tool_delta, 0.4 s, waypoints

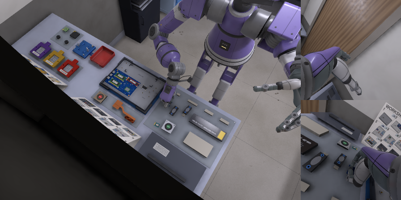R 76 1076 507, 8 99 -8, -58 -2 -82, 3, tips 18 33 106, 18 58 108, 7 43 66, -10 41 59. L 303 513 228, -91 24 -32, -34 -5 94, 96, tips 15 12 123, 21 -106 124, 4 -106 125, -13 -107 122. Base. Camera 1089, -3 90 44, 100 3 0

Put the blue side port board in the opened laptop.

R461498455500500500498t500506497i501493497m500501497r500501499 L500500500 B500500500
